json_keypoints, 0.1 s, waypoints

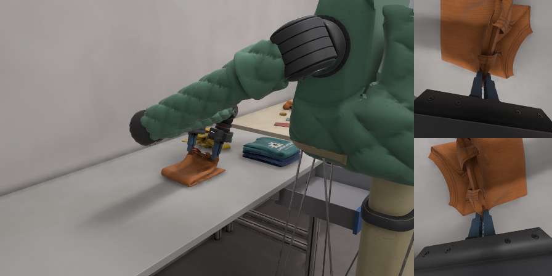R 775 -119 883, -6 30 -95, 7 95 30, 4. L 627 -110 883, 8 30 -95, -5 -95 -30, 6. Base. Camera -353 1113 1473, 61 -73 -31, -77 -64 0
{"right": {"points": [781.4, -155.5, 997.2, 773.7, -131.0, 879.4, 775.4, -107.8, 886.6]}, "left": {"points": [617.0, -145.9, 997.0, 626.1, -122.9, 878.9, 627.3, -97.9, 886.7]}, "base": [0.0, 0.0, 0.000]}

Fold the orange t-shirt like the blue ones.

{"right": {"points": [780.2, -167.9, 967.9, 772.9, -144.2, 849.9, 774.6, -121.0, 856.9]}, "left": {"points": [616.0, -155.1, 968.4, 625.6, -135.0, 849.9, 626.7, -111.6, 856.5]}}
